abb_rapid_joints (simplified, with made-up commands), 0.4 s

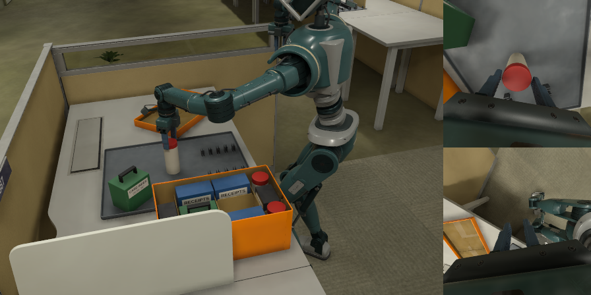R joints 129 76 -105 140 -67 98 -26, 274 -267 319, 1 0 -100, -100 0 -1, 26. L joints 77 68 -86 91 -96 81 34, 466 409 143, 2 1 -100, 18 -98 0, 63. Torso joints 399. Base. Camera -362 1485 949, 41 -74 -53, -89 -46 -4
T_ROB_R: MoveAbsJ [128.9,75.9,-105.1,139.6,-67.1,97.7,-26.0], v10, fine, tool0;
T_ROB_R: g_MoveTo 25.8;
T_ROB_L: MoveAbsJ [76.8,67.8,-85.7,91.3,-95.9,81.4,34.2], v10, fine, tool0;
T_ROB_L: g_MoveTo 62.9;
Set_torso [398.6];
Set_base [0.0,0.0,0.0];

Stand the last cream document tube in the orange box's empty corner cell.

T_ROB_L: MoveAbsJ [76.8,67.8,-85.7,91.3,-96.0,81.5,34.2], v10, fine, tool0;
T_ROB_L: g_MoveTo 52.0;
